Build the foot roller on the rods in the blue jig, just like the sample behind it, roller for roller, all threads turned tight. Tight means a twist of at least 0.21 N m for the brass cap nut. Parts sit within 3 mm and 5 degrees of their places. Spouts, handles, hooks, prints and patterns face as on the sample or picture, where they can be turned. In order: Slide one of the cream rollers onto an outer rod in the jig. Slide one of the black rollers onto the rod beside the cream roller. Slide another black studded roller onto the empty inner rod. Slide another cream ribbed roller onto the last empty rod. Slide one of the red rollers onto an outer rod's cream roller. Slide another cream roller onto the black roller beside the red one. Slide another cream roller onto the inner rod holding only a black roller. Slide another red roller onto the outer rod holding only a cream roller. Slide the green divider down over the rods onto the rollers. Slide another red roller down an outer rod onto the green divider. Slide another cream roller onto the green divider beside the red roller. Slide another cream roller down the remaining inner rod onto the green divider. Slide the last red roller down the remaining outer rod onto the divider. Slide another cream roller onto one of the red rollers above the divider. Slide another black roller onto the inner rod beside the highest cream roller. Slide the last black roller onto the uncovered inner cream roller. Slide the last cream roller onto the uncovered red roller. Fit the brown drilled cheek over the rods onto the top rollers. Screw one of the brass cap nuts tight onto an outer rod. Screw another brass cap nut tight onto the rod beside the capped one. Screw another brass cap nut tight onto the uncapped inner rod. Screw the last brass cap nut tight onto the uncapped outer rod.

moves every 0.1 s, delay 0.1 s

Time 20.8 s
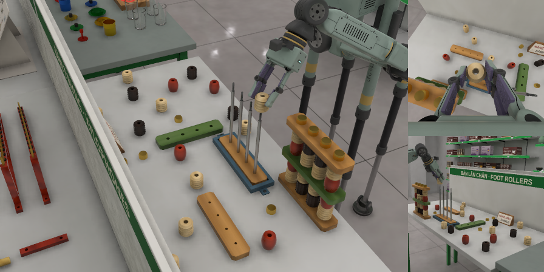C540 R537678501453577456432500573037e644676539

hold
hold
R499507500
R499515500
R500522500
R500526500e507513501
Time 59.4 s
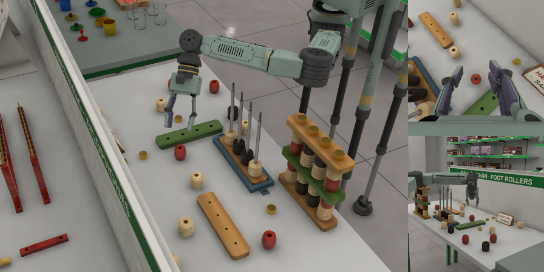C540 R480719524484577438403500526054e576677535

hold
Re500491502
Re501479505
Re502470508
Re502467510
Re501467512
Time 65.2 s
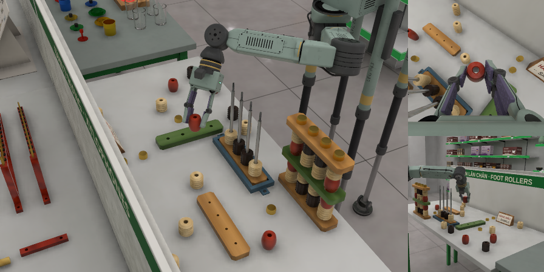C540 R494709519473577442409500542038e598666533

R528455488500508500500e538489505
R531459487500509500500e540493505
R535464485500510500500e542499505
R541470483500511500500e547506506
R543478482500511500500e546512507
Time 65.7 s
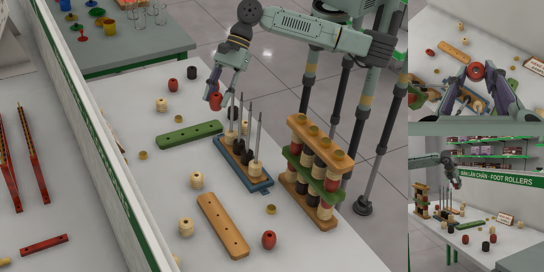C540 R509686512464576447417500556038e619662535

R545485482500510500500e545516508
R543492483500509500500e540519508
R536499486500507499500e532518507
R528502489500506499500e524516506
R518503493500504500500e515511504
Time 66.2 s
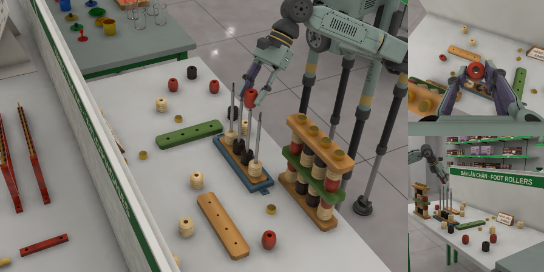C540 R533679503454576454429500571038e643672540

R511502496500502500500
R505501498
R502501499
hold
hold
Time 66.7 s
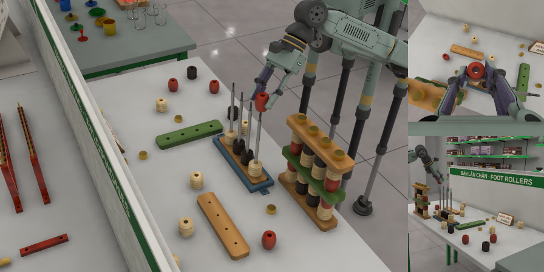C540 R537680501453576456432500573038e646674540

hold
R499507500
R499515500
R500522500
R501526500
R500533500e508517501
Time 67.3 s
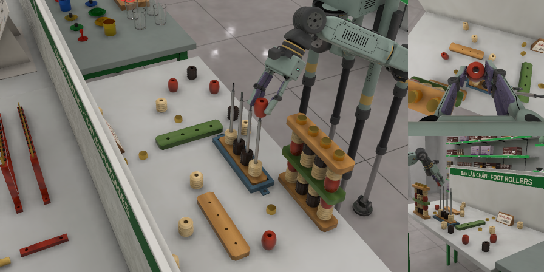C540 R537686501453576456432500573038e647677540

R500541500e507520501
R500546500e507524501
R500551500e508527502
R500551500501501500500
R500547501
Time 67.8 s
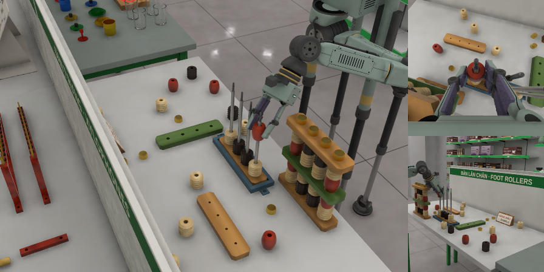C540 R537708501453576455431500573037e651689541

R501539501
R500531501
R500520500
R500513500500500500510
R500505500500500500505
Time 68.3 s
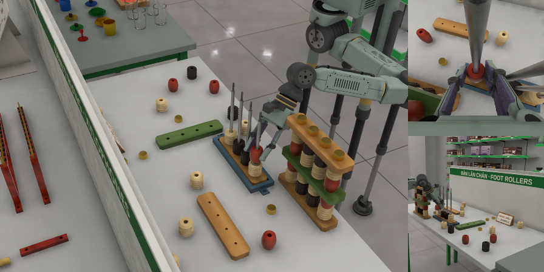C540 R537727501453577456432500573037e653701542

hold
R500500500
hold
hold
hold
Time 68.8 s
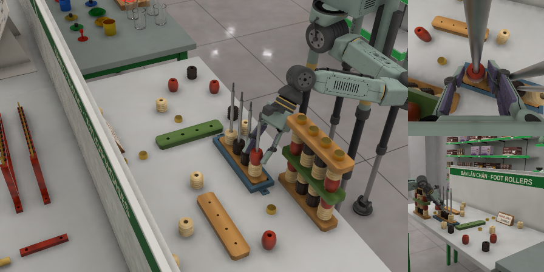C540 R537728501453577456432500573048e653702542

hold
hold
hold
R505496505
R511491510
R517486515500499500500e516491510
